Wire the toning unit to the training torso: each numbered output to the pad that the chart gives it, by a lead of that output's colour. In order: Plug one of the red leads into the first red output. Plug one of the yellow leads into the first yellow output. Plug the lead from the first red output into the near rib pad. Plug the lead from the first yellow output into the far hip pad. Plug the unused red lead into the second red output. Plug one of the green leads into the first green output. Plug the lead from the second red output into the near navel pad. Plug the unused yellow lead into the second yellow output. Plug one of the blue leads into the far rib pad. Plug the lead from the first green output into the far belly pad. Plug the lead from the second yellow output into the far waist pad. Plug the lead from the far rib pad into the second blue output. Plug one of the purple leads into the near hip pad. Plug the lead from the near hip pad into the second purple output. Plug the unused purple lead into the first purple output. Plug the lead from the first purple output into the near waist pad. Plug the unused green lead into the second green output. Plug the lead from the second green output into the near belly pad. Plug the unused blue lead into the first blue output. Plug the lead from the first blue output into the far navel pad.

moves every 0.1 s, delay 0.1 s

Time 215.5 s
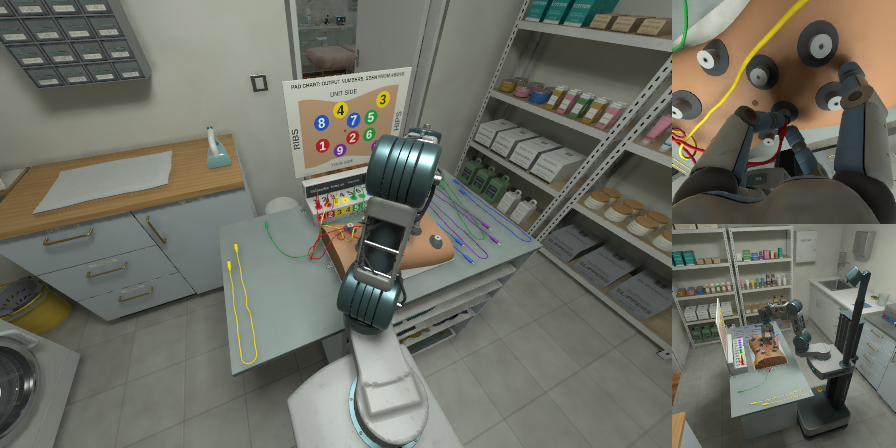C545 R550640385494599489567496426009t500487656i598500656m500515657r403500656e525551330

hold
Rt500497500i505500498r495500498
Rt500498501i515500491r486500493
R500495500501500500500t500498501i515500491m500501500r485500491
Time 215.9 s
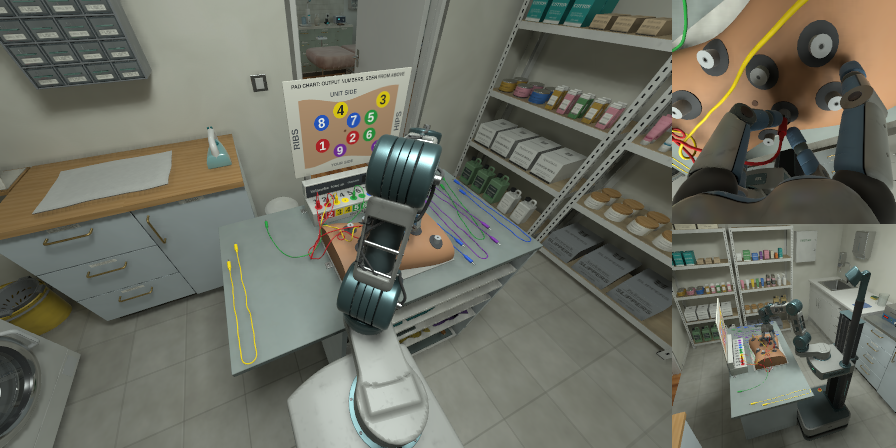C545 R550640385494599489567496426015t500483657i603500653m500518657r398500654e525551330

R499479499502500499500t500498501i514500490m500501500r483500488
R496464498504498498500i513500490r486500490
R487459496507493496500i511500492
R474464495508487496500r494500495
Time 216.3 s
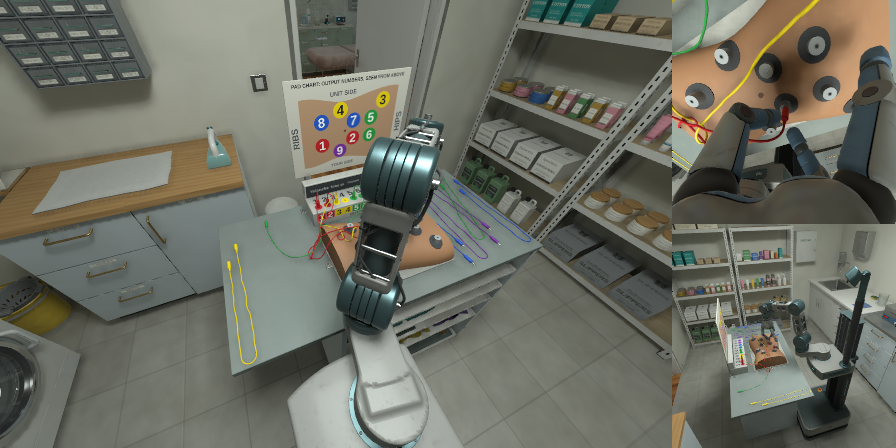C545 R547627384497600496570499428018t500482657i620500641m500519657r379500641e520549322

R454478493504477498500i504500497r497500497
R440491492501469499500
R434499492500466500500
R433502491500466500500
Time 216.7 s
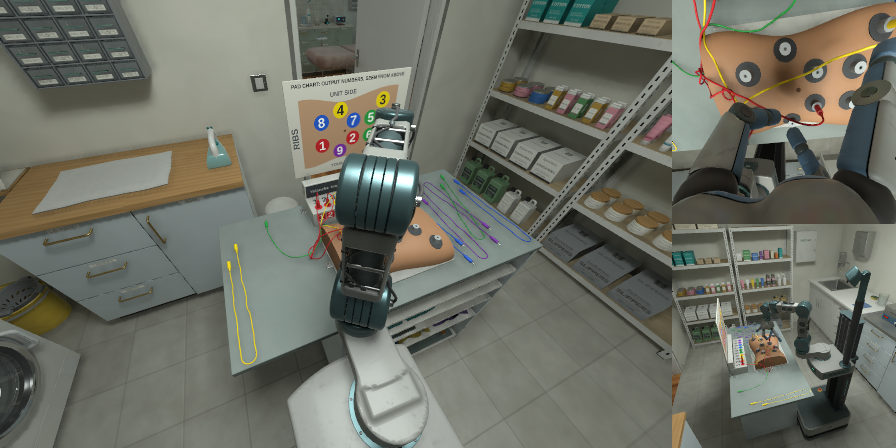C545 R524621381500600500593500462018t500481657i624500638m500519657r377500639e511549311

R434506490499466500500
R435511491499467500500
R436515491500467501500
R436517491500469501500
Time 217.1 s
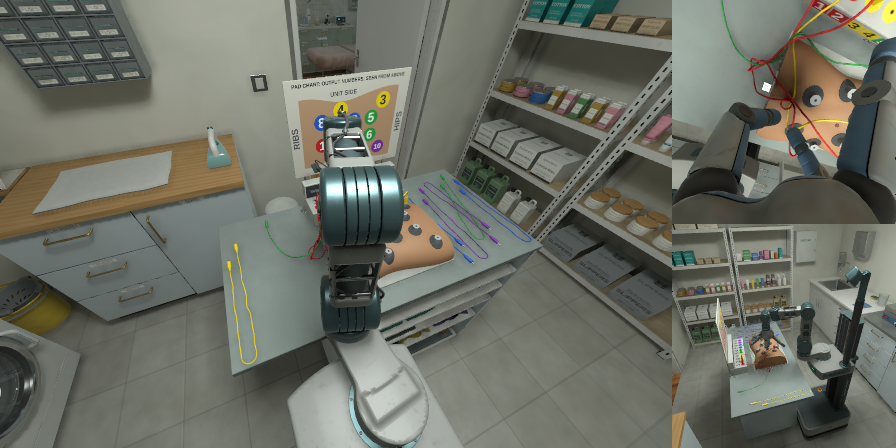C545 R496625377501600500599499512018t500481657i624500638m500519657r376500639e505549307

R436517491500475501500
R436517492500482501500
R436517492500491501500
R436518491
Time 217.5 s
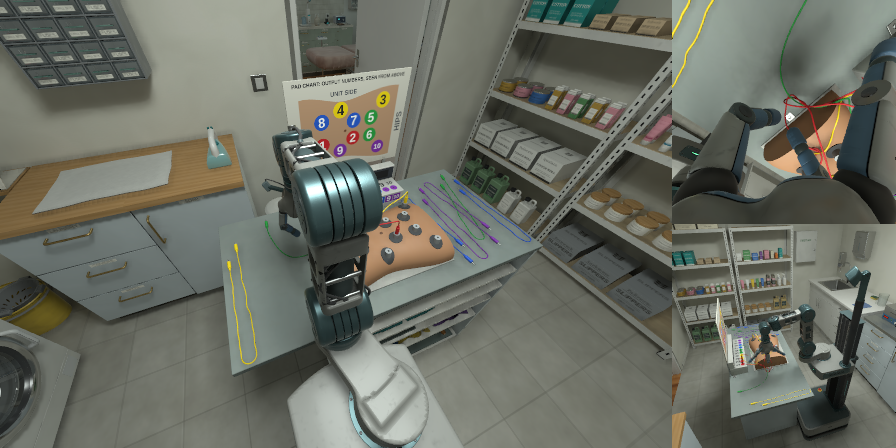C545 R468633373501600500592499539018t500481657i624500638m500519657r376500639e496549310

R436518491
R436518491
R436518492
R436518492
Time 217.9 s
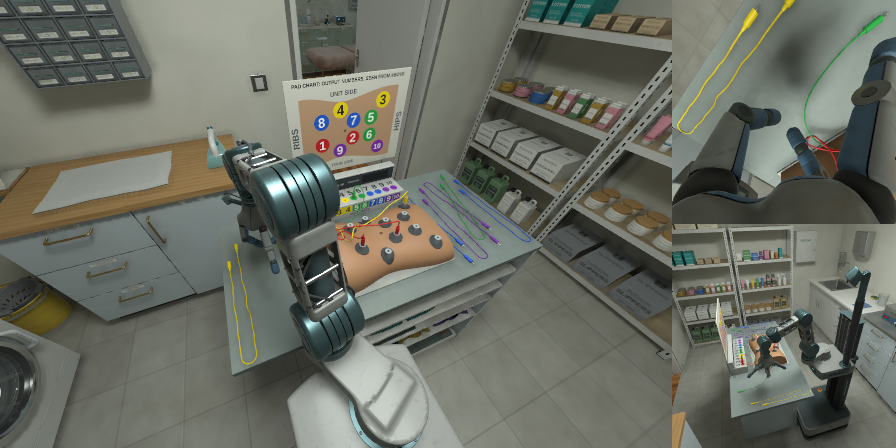C545 R441641369501600499592499539018t500481657i624500638m500519657r376500639e482552316

R437517492
R441516492
R452514494
R466510497
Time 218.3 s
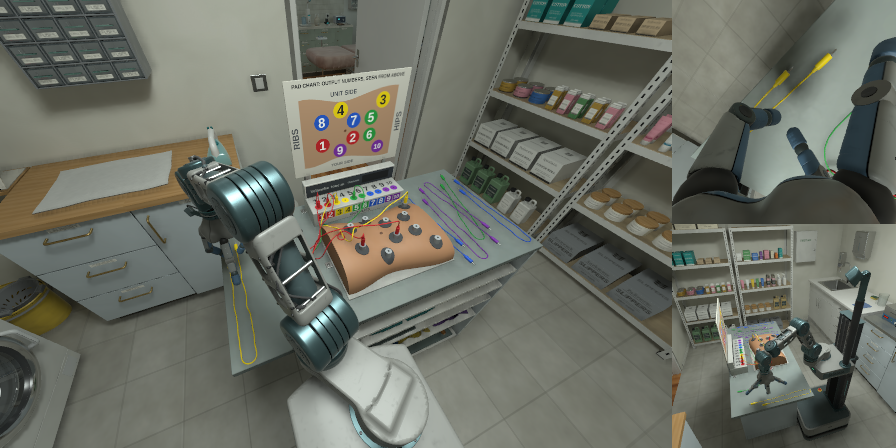C545 R416648366501600499592499539018t500481657i624500638m500519657r376500639e466559320

R483504500
hold
R501500501
hold
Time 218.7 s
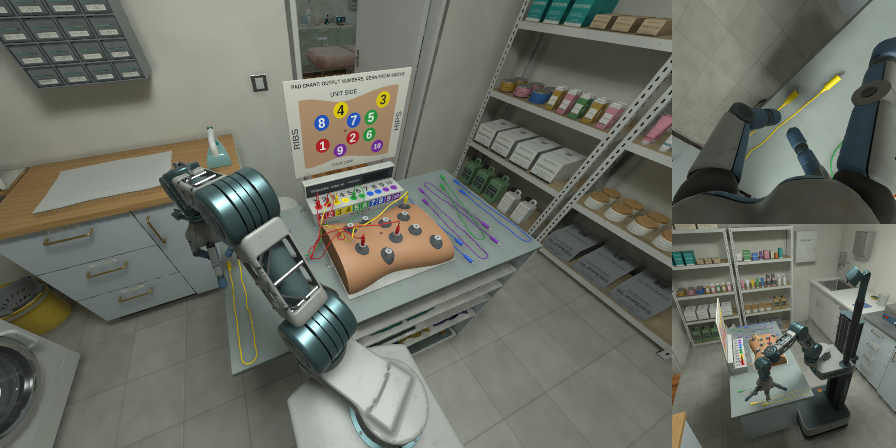C545 R411649365500600500592500539018t500481657i624500638m500519657r376500639e463561321

hold
hold
R501499501
hold
hold
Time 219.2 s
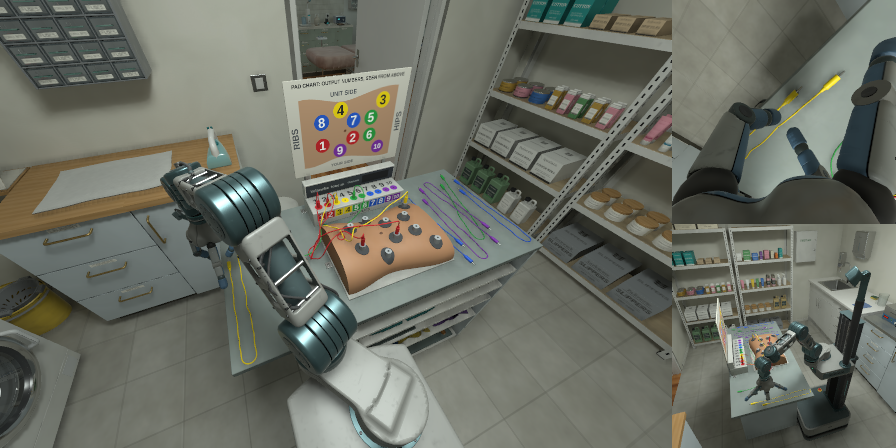C545 R412649365500600500592500539018t500481657i624500638m500519657r376500639e463560321

R500502501
R497515505500499500500
R495529510
R494534511500499500500
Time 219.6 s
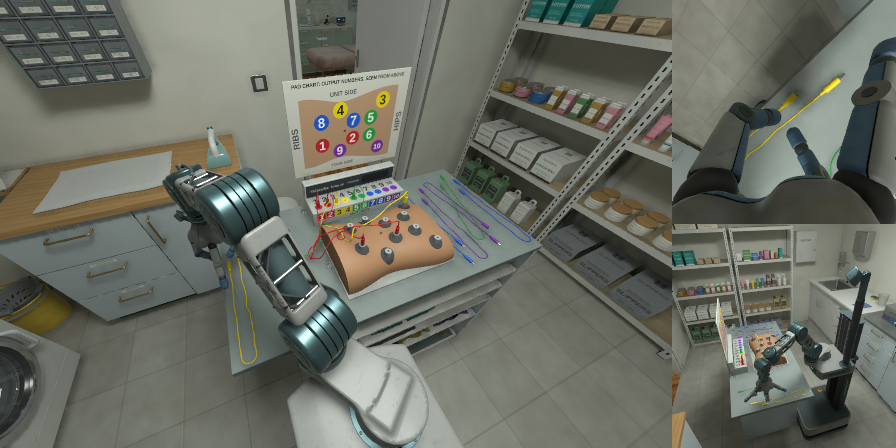C545 R411655368500600500592500540018t500481657i624500638m500519657r376500639e460563324

R496530509
R498525505
R499520502
R500512500
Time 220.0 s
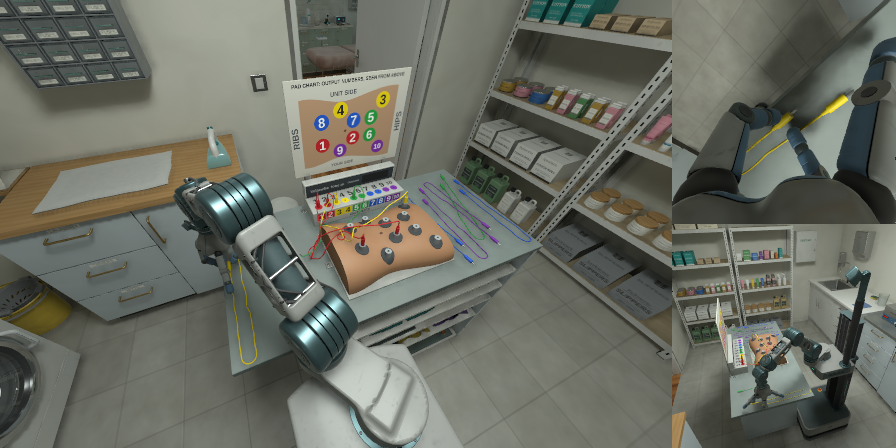C545 R409667370500600500592500540018t500481657i624500638m500519657r376500639e457568328

hold
hold
Rt500504500m500496500
hold
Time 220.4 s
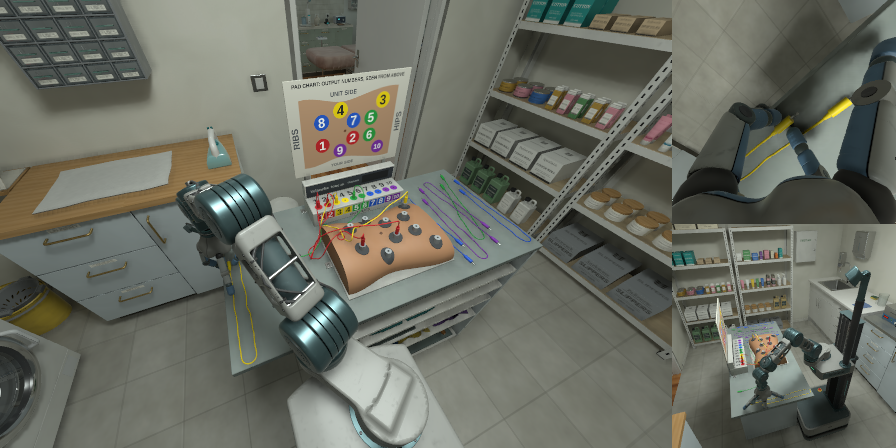C545 R409667370500600500592500540016t500482657i624500638m500518657r376500639e457568328

R501502500t500504500m500496500
Rt500504500m500496500
Rt500504500m500496500
Rt500504500m500498500
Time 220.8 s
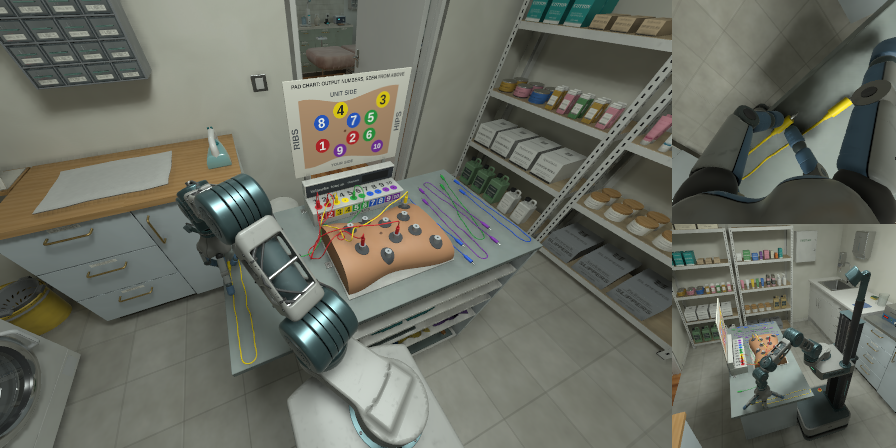C545 R409667370500600500592500540007t500487657i624500638m500514657r376500639e457568328

Rt500502499i499500501m500497498
R500503500i497500503m500496497r503500502
Rt500503498i495500504m500494497r504500504
Ri495500504m500494498r506500505
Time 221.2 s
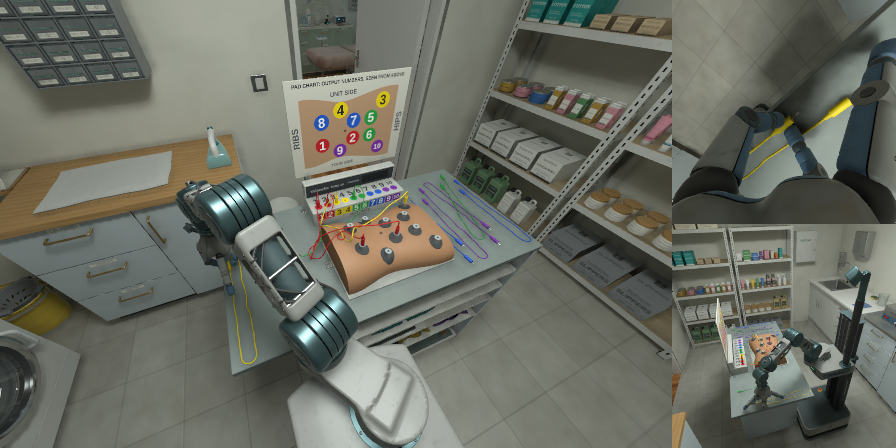C545 R409667370500600500592500540006t500488657i621500641m500514657r379500641e457568328

Ri496500503r507500505
Ri494500505r505500504
Ri494500505r505500504
hold
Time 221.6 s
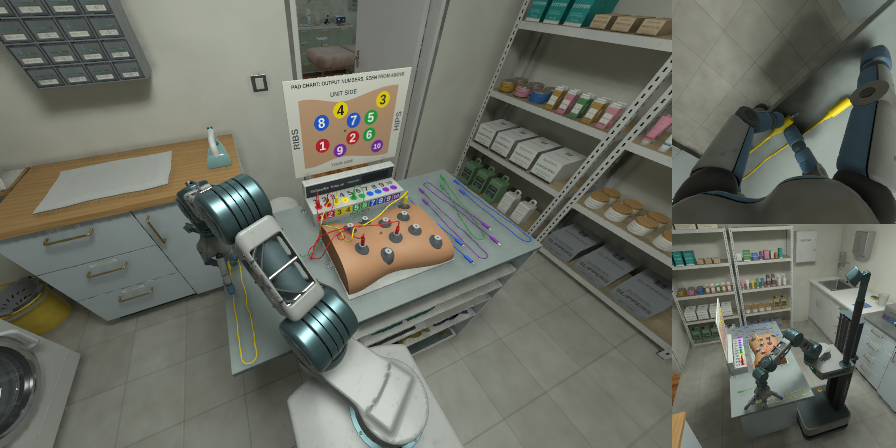C545 R409667370500600500592500540006t500488657i615500646m500513657r385500646e457568328

Ri499500500r503500502
R500502500i502500498r501500500
R500498500i501500499
R500494500500499500500i498500501r501500500
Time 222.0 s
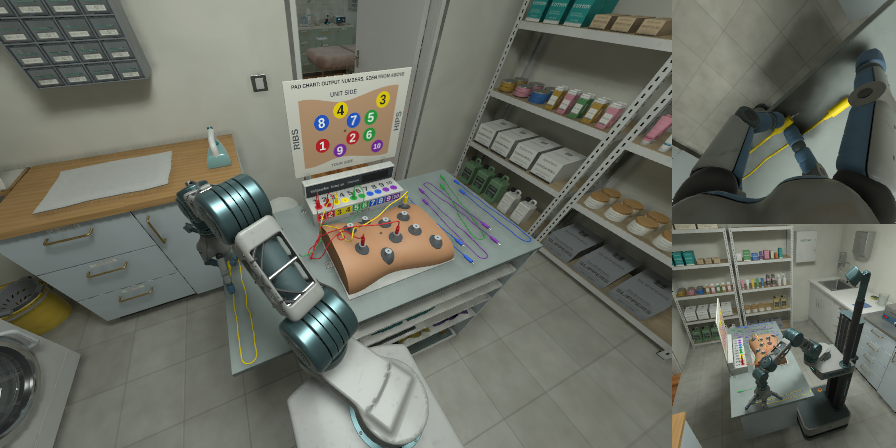C545 R409667370500600500592500540006t500488657i614500646m500513657r388500647e457568328

R500487500500497500500
R500483500500494500500
R498489502500484500500
R496496504500473500500
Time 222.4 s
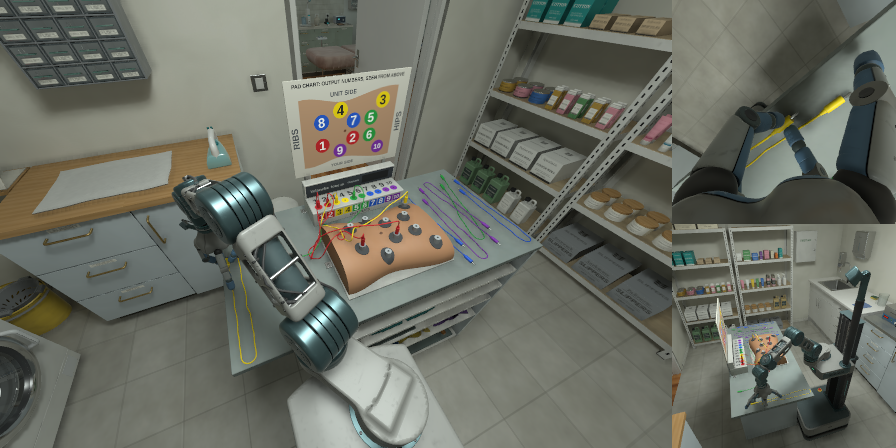C545 R409662370500600500586500551006t500488657i611500648m500513657r389500648e458567327

R495499505500466500500
R496500504500464500500
R496500504499464499500
R495500504499464499500
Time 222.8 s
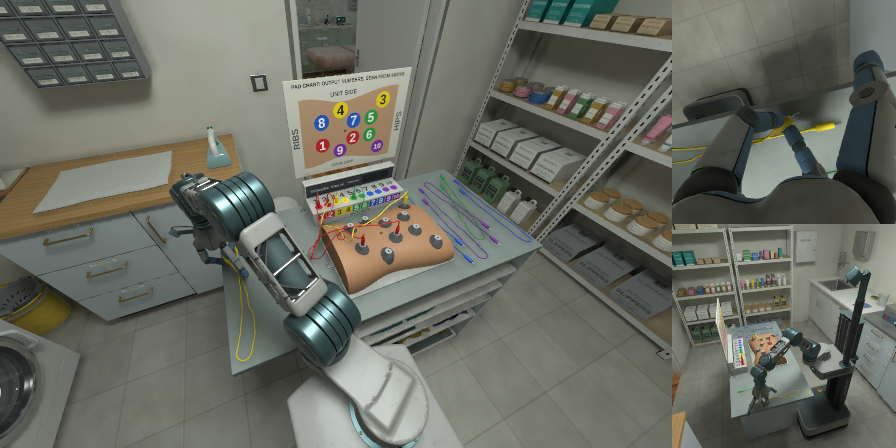C545 R407662372501600500549500587006t500488657i611500648m500513657r389500648e457569330

R494500505499464498500
R494500504499464497500
R495500504500464496500
R495501504501464495500
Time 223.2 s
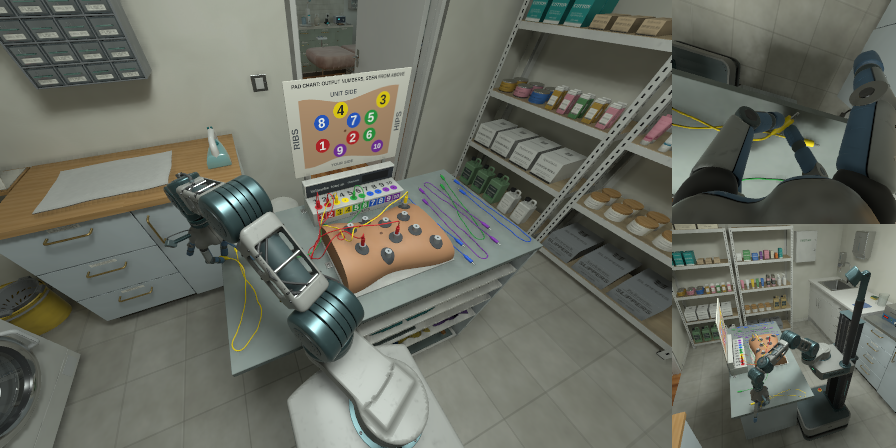C545 R405662374505600500497500600006t500488657i611500648m500513657r389500648e455573332

R496504503501469495500
R495508501501477497500
R493511499501487498500
R490513497
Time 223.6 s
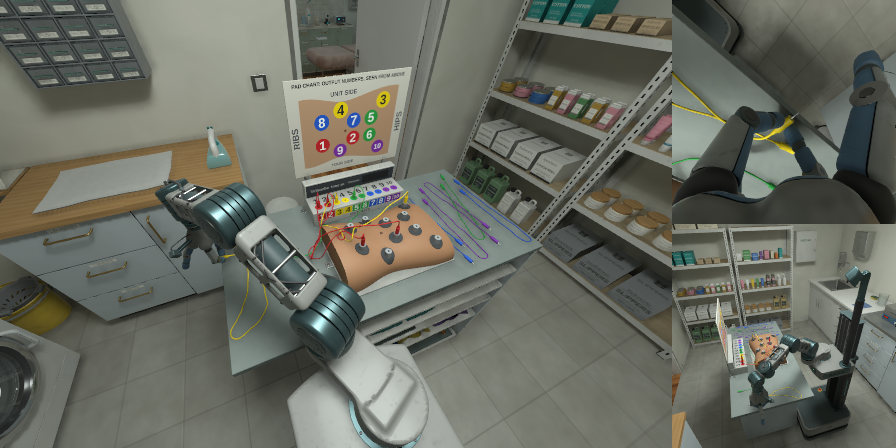C545 R402664375510599504463500593006t500488657i611500648m500513657r389500648e451577331

R490510496
R493505497
R496501498
R496502498
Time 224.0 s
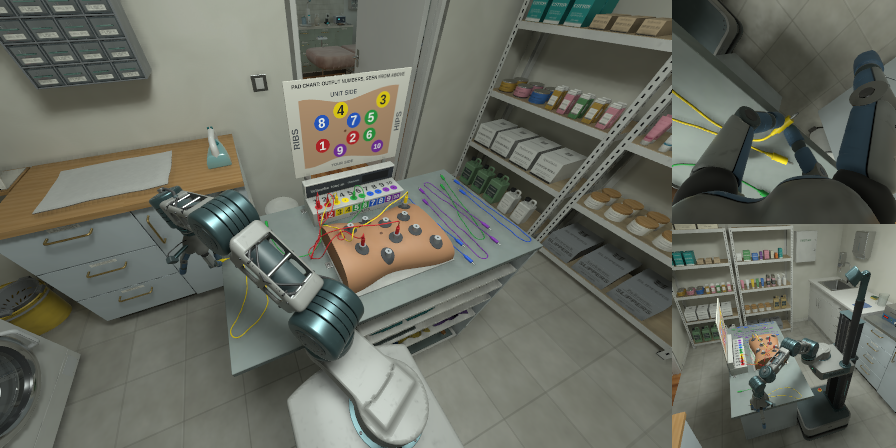C545 R399667374510599504463500593006t500488657i611500648m500513657r389500648e448580331

R497503499
R499503500
R500503500
R501504500
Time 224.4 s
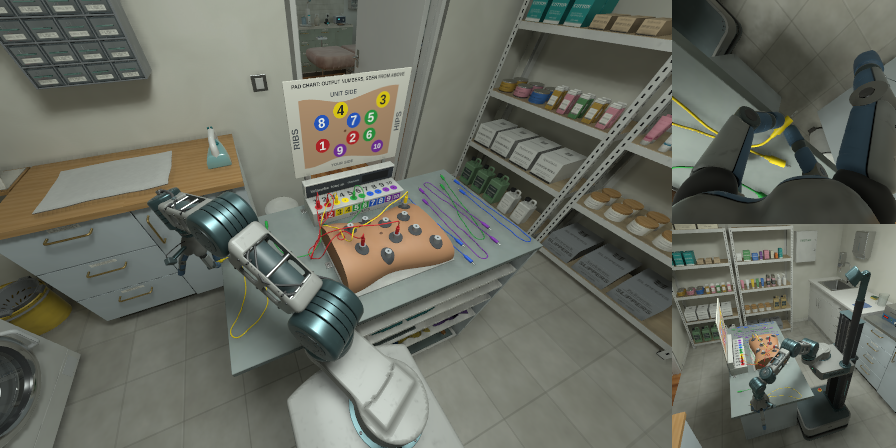C545 R398668373510599504463500593006t500488657i611500648m500513657r389500648e447581331

R501505500
R501505501
R501505501
R502504502
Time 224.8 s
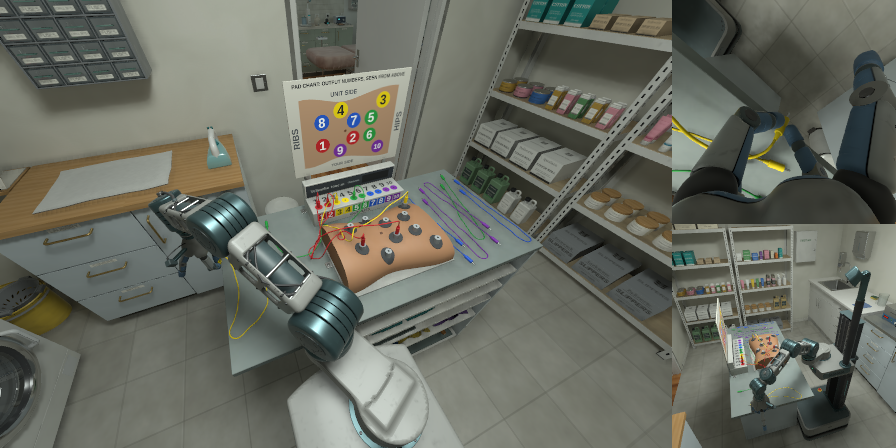C545 R398670373510599504462500593005t500488657i611500648m500512657r389500648e447581331

R506502503
R509501504
hold
R507500503
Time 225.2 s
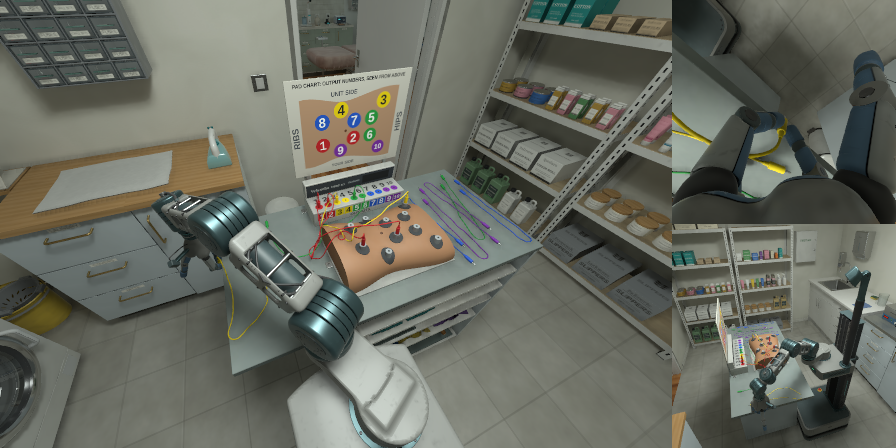C545 R399671374509599504462499592006t500488657i611500648m500513658r389500648e448581331

hold
R507500503
hold
R506500503t500504498i501500500m500490495r499500500
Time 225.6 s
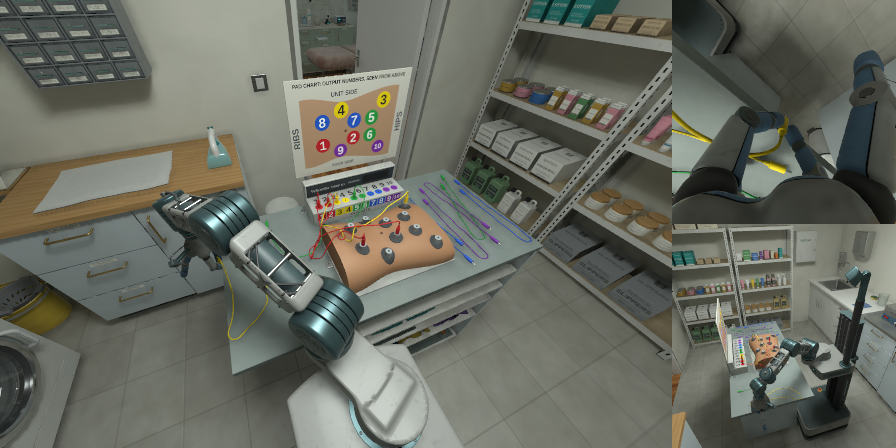C545 R399671374509599504462499592007t500488657i611500648m500514658r389500648e448580331

Rt500510495i500500501m500482490
R505499503t500516491i496500503m500474483r503500502
R499496500499501500500t500517491i497500502m500473483r507500504
R493489498499501501500t500517490m500473482r507500505
R494473498498500505500t500517490i497500502m500472481r507500504
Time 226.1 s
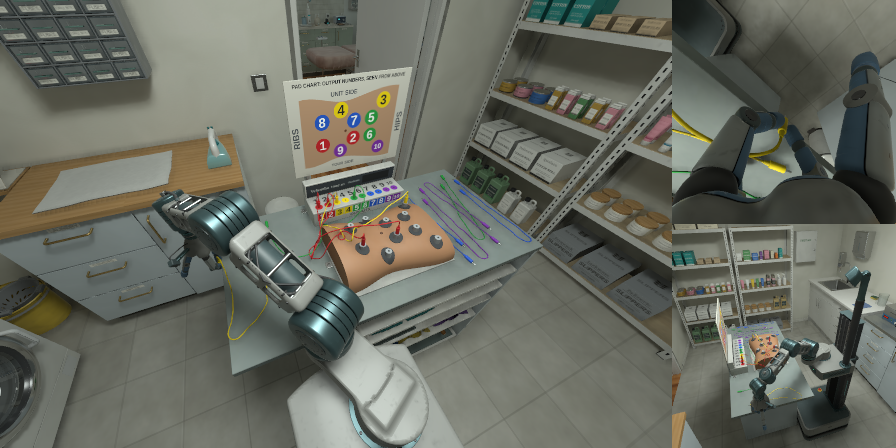C545 R398670373509600503463500593005t500489657i609500650m500513657r392500650e448581331

R501461500497500508500t500513493i496500503m500477486r507500504
R525461511497500507500t500511495i495500503m500481489r504500502
R546469520t500513493i498500501m500478486r504500502
R558475526499500501500t500515491i501500499m500475484r504500502
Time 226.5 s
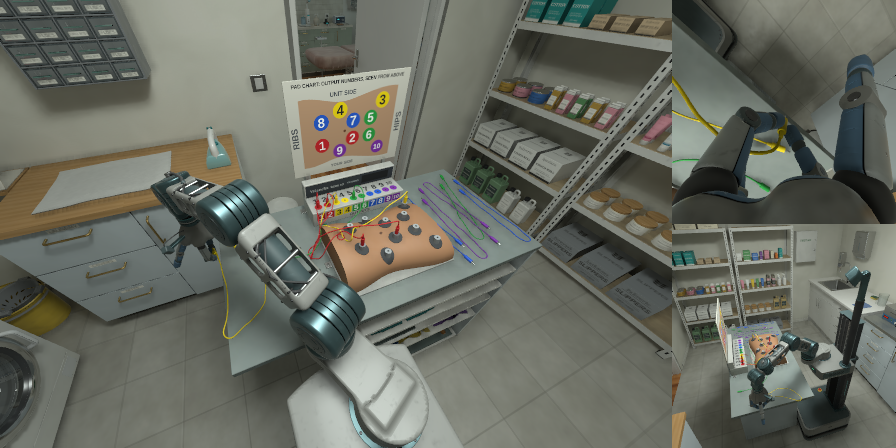C545 R403655376500600501462500593005t500488657i605500653m500513657r399500654e460569333

R560478527t500517490i499500500m500473482
R561479527t500518489i497500501m500470480
R561480527t500519488i496500502m500471480
R562480527i495500502
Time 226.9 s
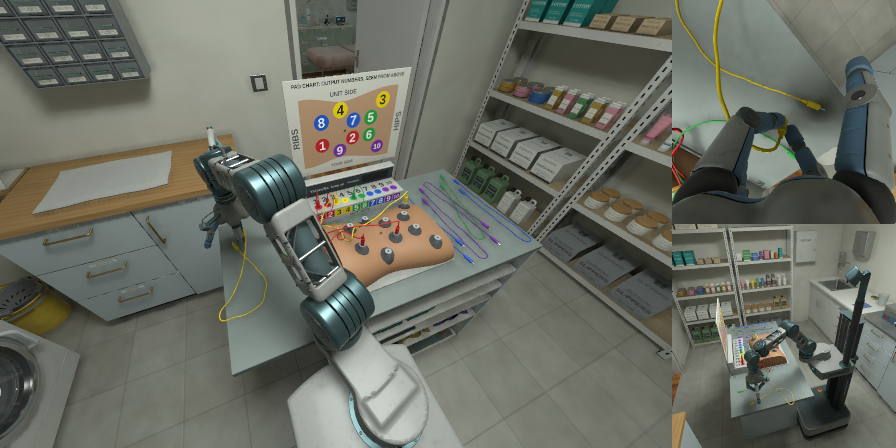C545 R429646387500600500462499593004t500489657i603500653m500512657r402500656e478560335

R562480527i495500502
R561481527500499500500
R560482527500498500500
R560483527500494499500
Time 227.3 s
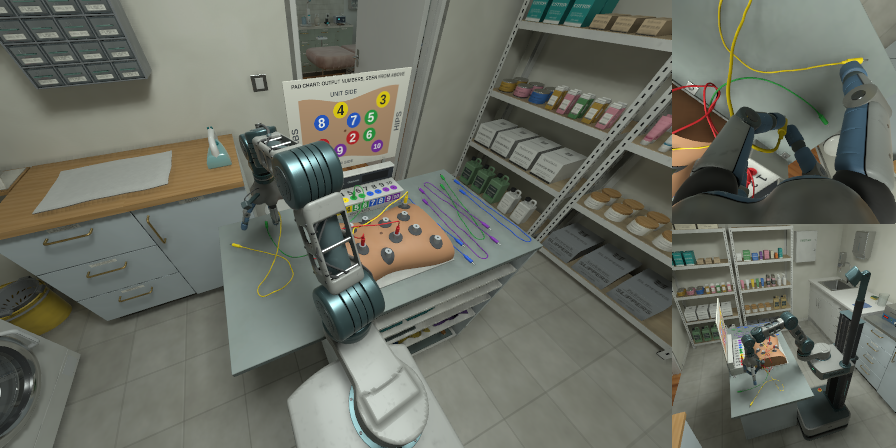C545 R455638399499600500461499592004t500489657i598500655m500513657r402500656e493557338

R561485527500491499500
R562488527500489499500
R562490528500488500500
R562494528500488500500
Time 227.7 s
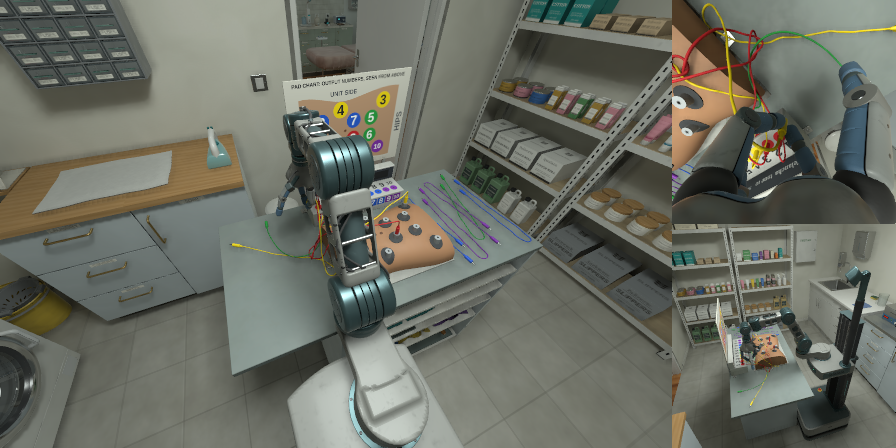C545 R482632410500600500449499586004t500489657i598500655m500513657r402500656e506557343

R563497528500488499500
R563498528500488499500
R558499528500489500500
R537497531500491500500
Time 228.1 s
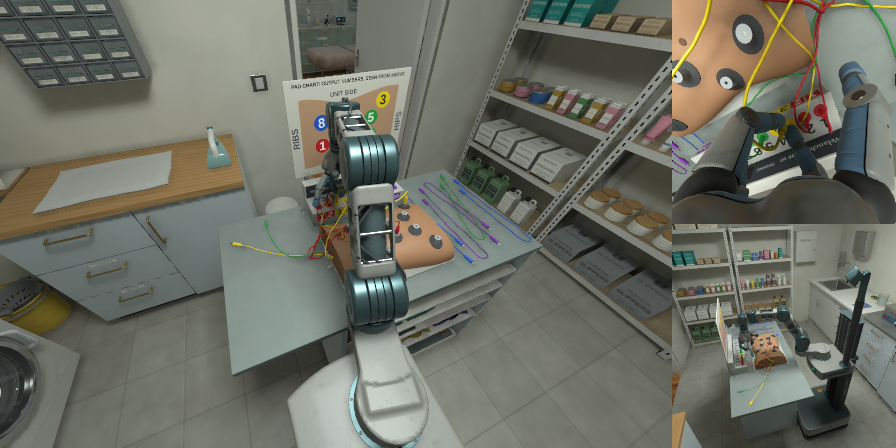C545 R509630422500600500434500575004t500489657i598500655m500513657r402500656e519561352

R512496533500493499500
R488502529
R477511521501499500500
R482522511
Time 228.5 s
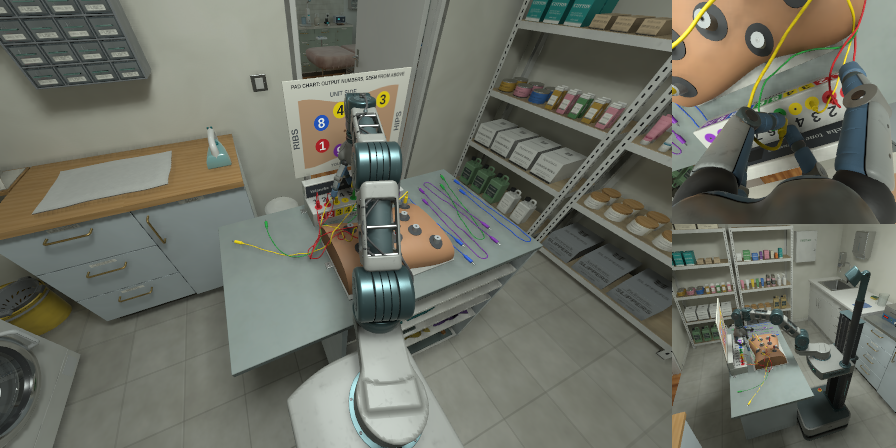C545 R512630435500600499428501569004t500489657i598500655m500513657r402500656e518572364

R492529504501500499500
R495526500504500495500
R495518497506500490500
R496508496505500491500
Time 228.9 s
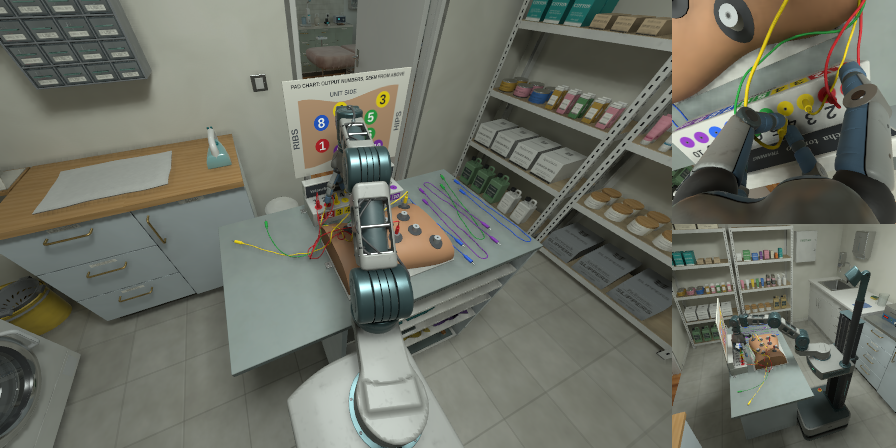C545 R508641437504600503428501569004t500489657i598500655m500513657r402500656e512571363

hold
Rt500517490i499500501m500473483
R500500499t500511494i498500501m500482489r501500500
Rt500508496i499500501m500486493
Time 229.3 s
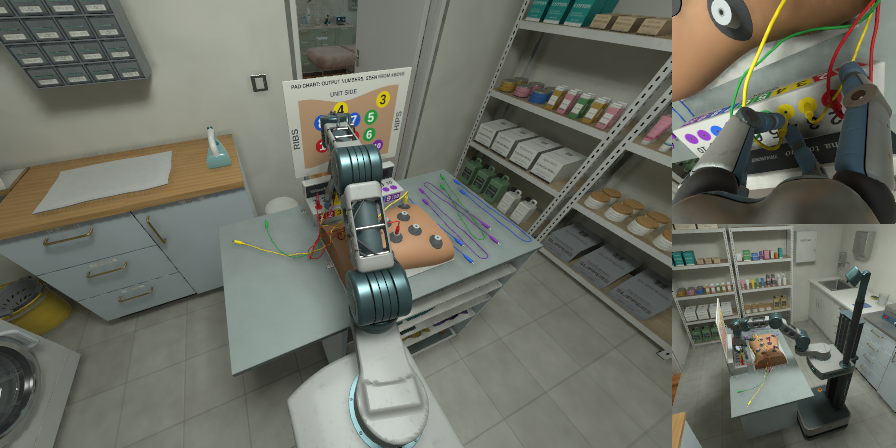C545 R508642436510599506428503569004t500489657i597500656m500513657r403500656e510571362

hold
hold
hold
hold
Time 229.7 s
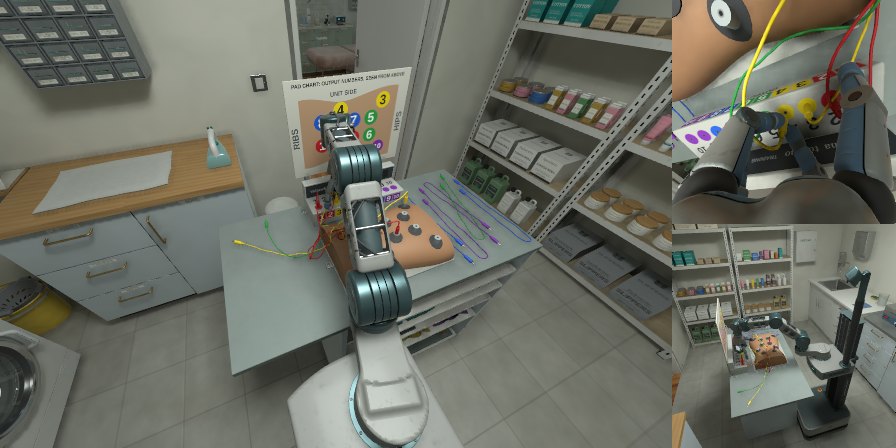C545 R508642436510599506428503569005t500489657i597500656m500513658r404500656e510571362

R500500499
hold
hold
hold
R502503501503500501500
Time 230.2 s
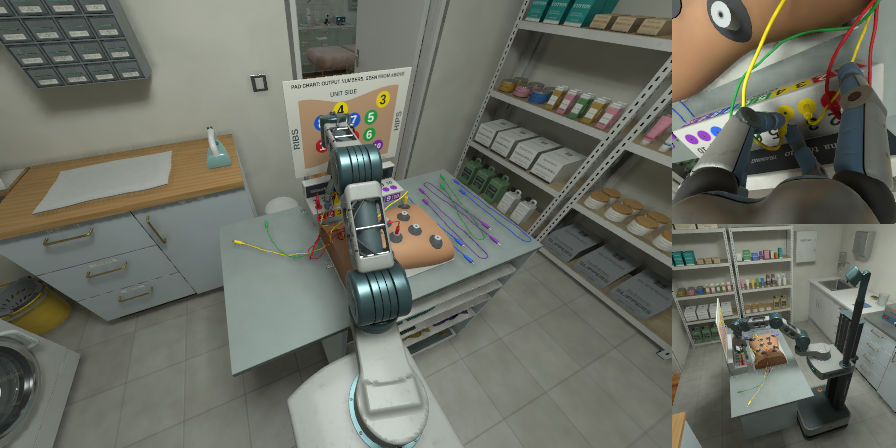C545 R508642436510599506428503569005t500489657i597500656m500513658r404500656e510570362

R501505500505500503500
R500504499504500503500t500509495i501500499m500484491r499500500
R499503499t500511494m500481489
R499504500t500510495i500500499m500483491
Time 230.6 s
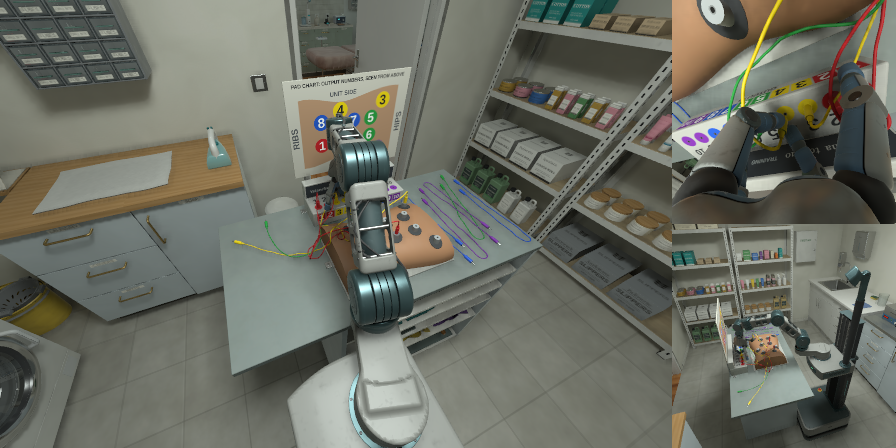C545 R508644436508599511428498569005t500489657i597500656m500513658r403500656e513567359

R500503500500500501500t500508496m500485492
hold
hold
hold
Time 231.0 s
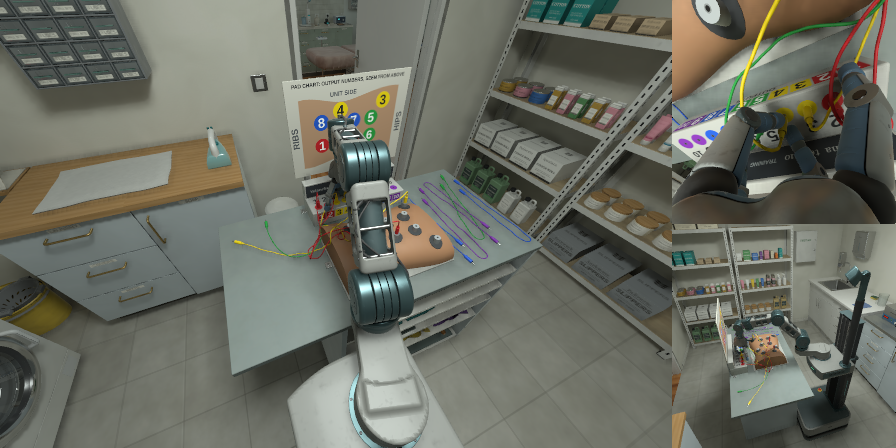C545 R508645436507599511428497569005t500489657i597500655m500513658r402500656e513567359

R500501500t500509495m500484491
R500502500501499500500m500485492
Rm500484491
Rt500511494i501500500m500481489
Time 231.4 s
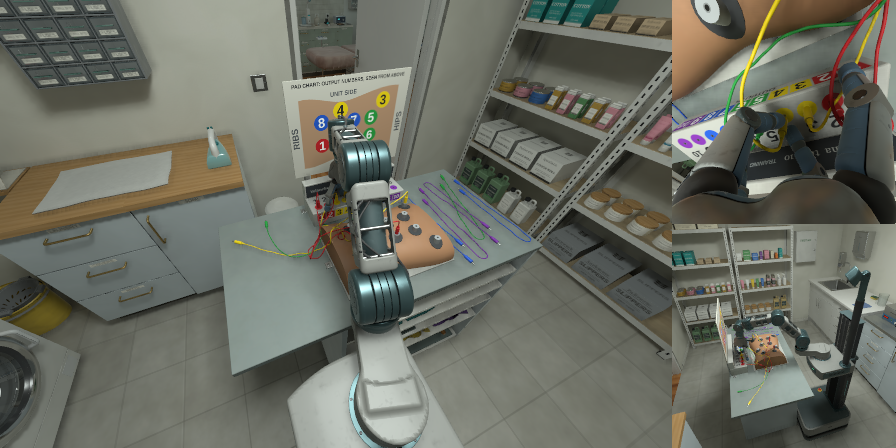C545 R508645436507599512428497569005t500489657i597500655m500513658r402500656e513566359

R500501501t500510495i500500501m500483490r501500500
Rt500511494m500481489
Rt500515492i501500500m500476485r499500500
R500503500t500519488i501500500m500470479
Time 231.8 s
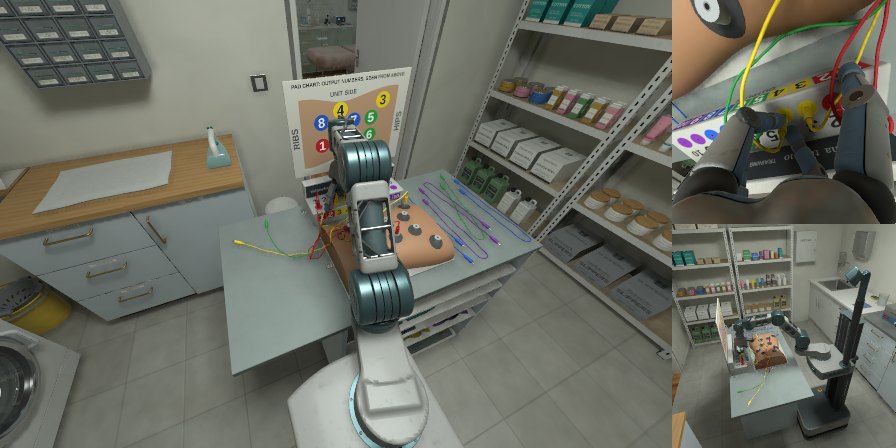C545 R508645436507599512428497569005t500489657i597500656m500513658r403500656e513566359

R500505501t500521486m500466475r499500500
R501507501t500522486m500465474
R501508501i499500500r499500499
R501509501t500521486
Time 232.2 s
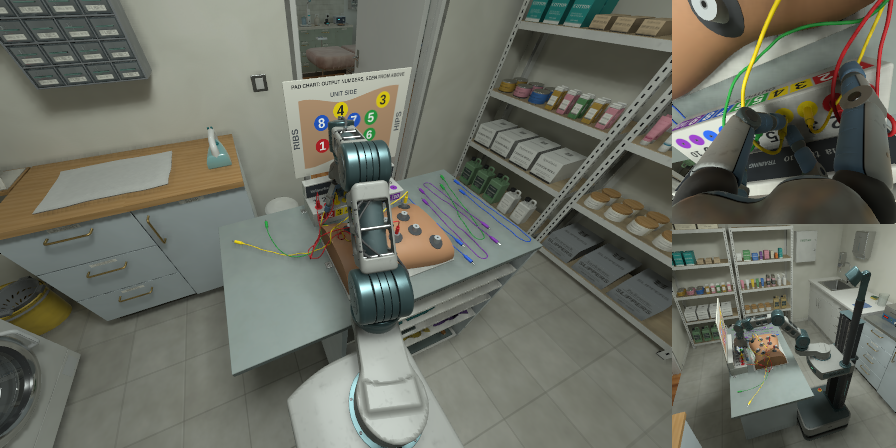C545 R508647436507599512427496569003t500490656i598500656m500513657r402500656e514567359

R501508501r500500499
R501510501r501500500
R501512501
R501514500
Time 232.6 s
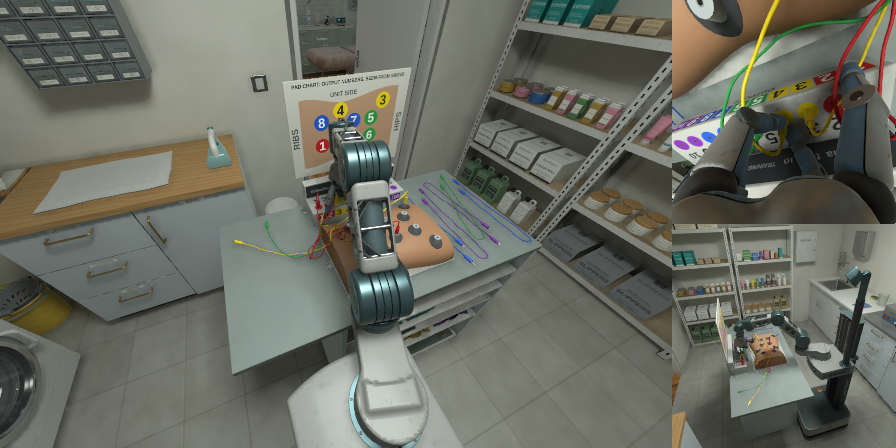C545 R508647437506599513427496569003t500491655i597500656m500513657r402500655e514567360

R501515501
R501514501
hold
R501509502
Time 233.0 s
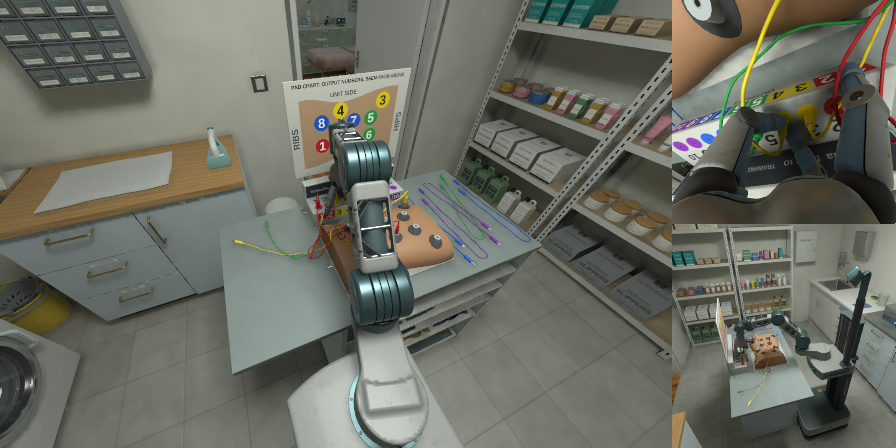C545 R508649437506599513427496569003t500490655i597500656m500513657r402500655e514567360

R501502502
R501500502
R501498502
hold
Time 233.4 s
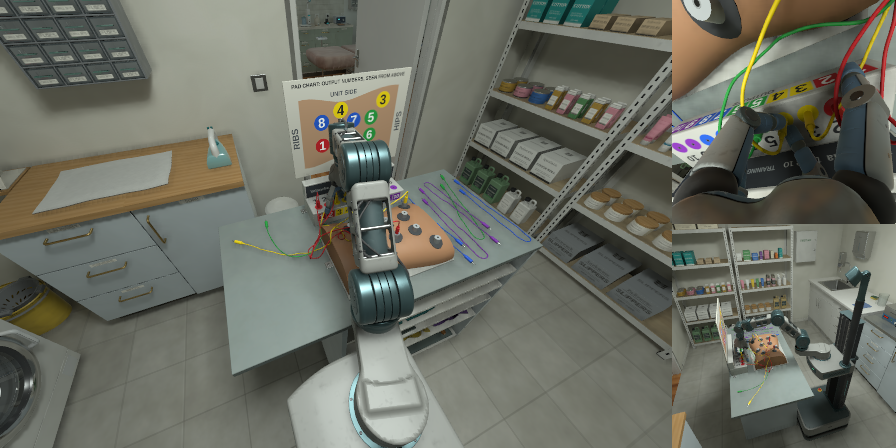C545 R508648436507599512427497569003t500490655i597500656m500513657r402500655e514567359

hold
R500500500500500500500
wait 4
Rt500516490i505500498m500471480r496500498
Rt500504497i517500491m500488492r484500491
Rt500493501i517500490m500503499r479500487
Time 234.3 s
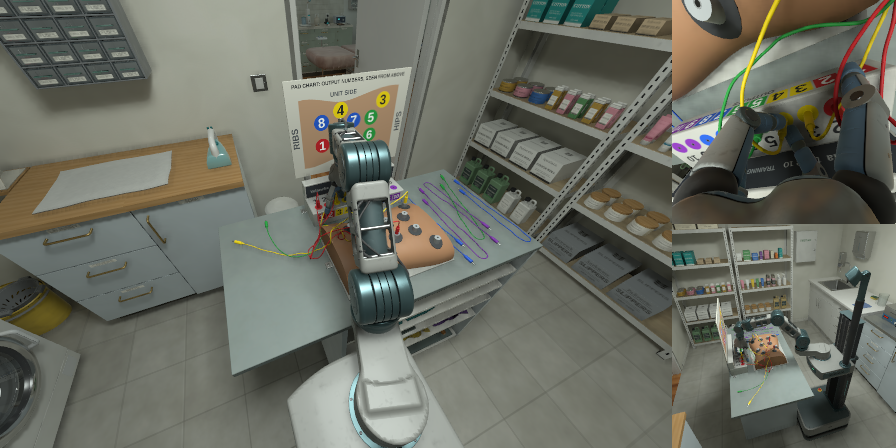C545 R508648436507599511427497569004t500490655i600500655m500513657r400500654e514567359

Rt500491502i515500490m500506500r482500488
Rt500491503i509500493m500507501r488500491
R500499500t500495502i507500495m500505501r493500494
R501485501498500501500t500499500i506500495m500502500r496500496
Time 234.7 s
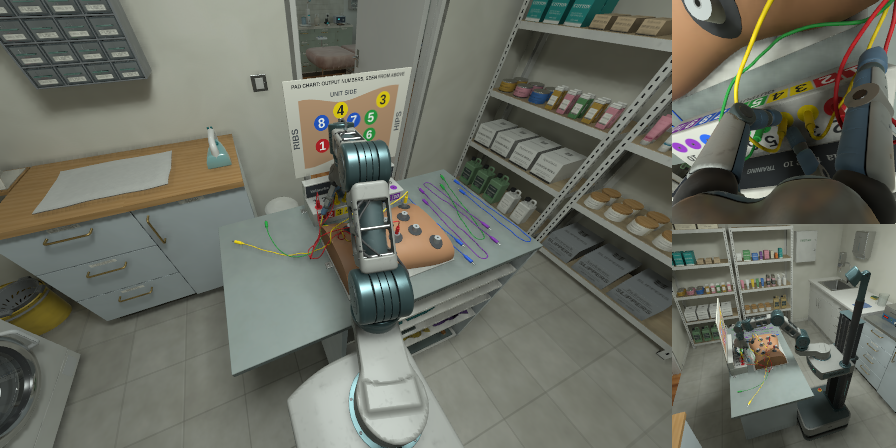C545 R508648436507599511427497569019t500480658i618500644m500519657r379500641e514567359

R502468501496501502500i505500495
R510459497493506504500i504500496m500499500
R520460490492513506500
R538470479494524505500
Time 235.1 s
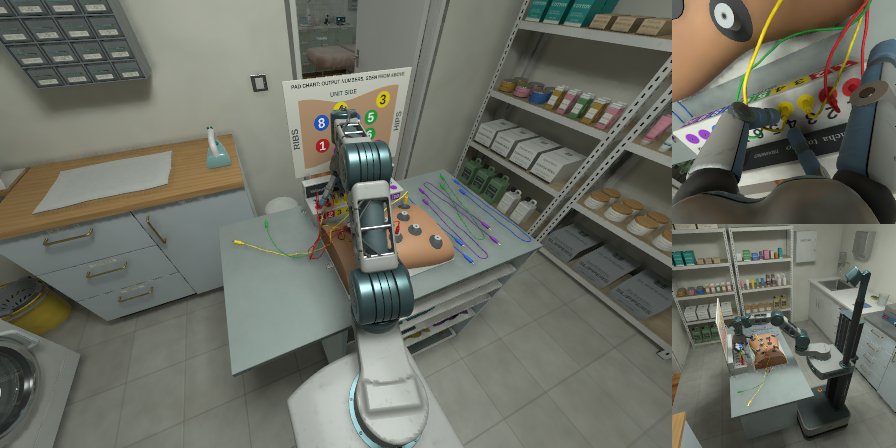C545 R511635435503600504432499573020t500480657i623500639m500520657r376500638e518568361

R554482469497534502500
R559490464499539501500
R559494465499539500500
R559498465499539500500
